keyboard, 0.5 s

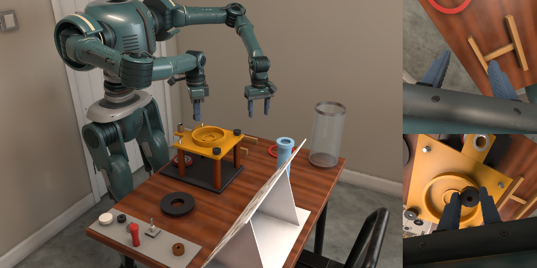R -37 587 1232, 0 100 0, -12 0 99, 28. L 212 667 1402, 0 100 0, -96 1 -29, 58. Base. Camera 818, -2 47 88, 100 4 0

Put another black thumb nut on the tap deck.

R> d15 f25 w55 q39 x12
